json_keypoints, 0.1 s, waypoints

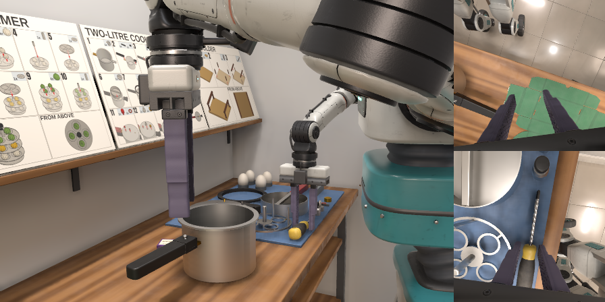R 272 -287 24, 1 4 -100, -98 22 0, 35. L 380 330 269, 0 0 -100, -26 97 0, 55. Base. Camera 194 789 412, 26 -95 -16, -97 -26 -3
{"right": {"points": [271.1, -292.3, 144.0, 298.6, -293.0, 24.1, 245.1, -281.2, 24.3]}, "left": {"points": [379.7, 330.3, 389.4, 370.6, 366.5, 269.4, 390.0, 294.0, 269.5]}, "base": [0.0, 0.0, 0.000]}

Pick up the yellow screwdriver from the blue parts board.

{"right": {"points": [271.0, -292.0, 143.6, 281.5, -288.9, 23.7, 262.0, -284.6, 23.7]}, "left": {"points": [379.6, 330.2, 388.6, 370.6, 367.1, 268.8, 389.5, 294.6, 268.5]}, "base": [-0.3, -0.1, 0.000]}
